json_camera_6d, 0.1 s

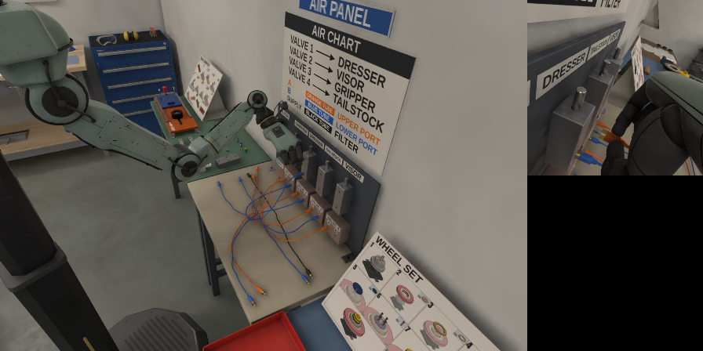R 116 -44 1159, 32 77 55, 42 40 -81, 0, tips 21 42 128, 25 67 131, 8 54 77, -13 51 69. Base. Camera 889, 1 -80 -60
{"arm": {"position": [0.116, -0.044, 1.159], "rotation": [0.849, -0.490, 0.197, 0.420, 0.402, -0.813], "gripper": 0.000, "thumb": [0.021, 0.042, 0.128], "index": [0.025, 0.067, 0.131], "middle": [0.008, 0.054, 0.077], "ring": [-0.013, 0.051, 0.069]}, "base": [0.000, 0.000, 0.000]}

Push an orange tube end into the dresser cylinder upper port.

{"arm": {"position": [0.121, -0.046, 1.161], "rotation": [0.848, -0.492, 0.197, 0.422, 0.403, -0.812], "gripper": 0.000, "thumb": [0.023, 0.049, 0.125], "index": [0.026, 0.060, 0.127], "middle": [0.008, 0.054, 0.077], "ring": [-0.013, 0.052, 0.068]}, "base": [0.000, 0.000, 0.000]}
